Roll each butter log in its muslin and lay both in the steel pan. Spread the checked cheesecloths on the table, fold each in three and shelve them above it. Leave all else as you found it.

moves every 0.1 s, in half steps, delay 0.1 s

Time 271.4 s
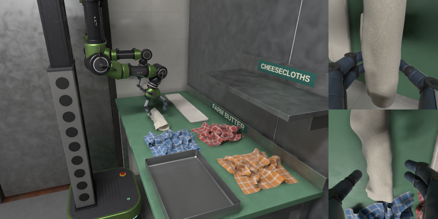C523 R488626554525597508592474530076t500453645i512546647m488546647e421549509 L469617630528596509409530470049t500532645i512465647m488467647e385549616

R504424464507500478500t500499500 L499492494503500495500
R507428451507500478500 L500488492503500493500
R509430441507500478500i500501500m500501500 L502486489
R510432428507500476500t500499500 L502484489501500494500
R511436420507500476500i500501500m500501500 L501482487501500496500
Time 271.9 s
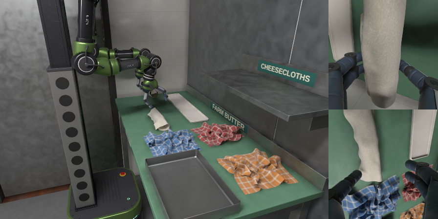C523 R490610545539591514586458528077t500452645i512547647m488547647e408547503 L469615629532594510410533471049t500532645i512465647m488467647e382548616

R514440407507500476500 L501480485503500493500
R515446402505500478500 L500478484
R515456411504502481500 L501480485501500496500
R510468428503502485500 L502482489
R506482456
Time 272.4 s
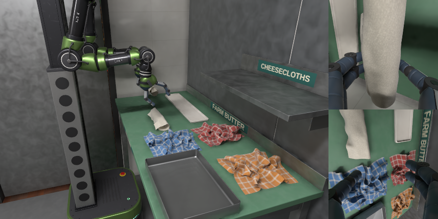C523 R493599526553583518579444526078t500452645i512547647m488547647e393543506 L470612626535593511412537471049t500532645i512465647m488467647e380548616

hold
R501498494500500498500
L500498500502500498500
R500498498500500498500
hold
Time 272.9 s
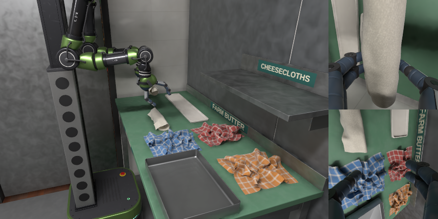C523 R494597522555581519577442525078t500452645i512547647m488547647e391542510 L470611625536593511412537471049t500532645i512465647m488467647e380548617

L498498498500500500500
R498500500
hold
hold
hold
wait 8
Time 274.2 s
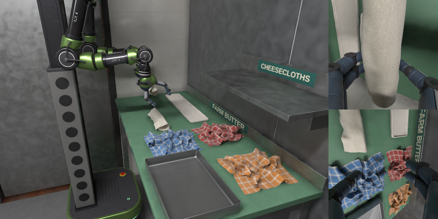C523 R494597522556581518577441525078t500452645i512547647m488547647e391542510 L470611625536593511412538471049t500532645i512465647m488467647e380548617

hold
hold
hold
hold
hold
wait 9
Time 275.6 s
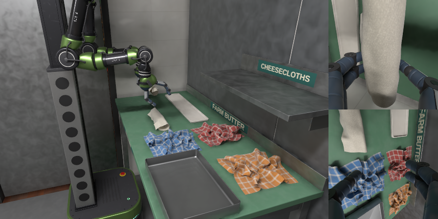C523 R494597522556581518577441525078t500452645i512547647m488547647e391542510 L470611625536593511412538471049t500532645i512465647m488467647e380548617

hold
hold
hold
hold
hold
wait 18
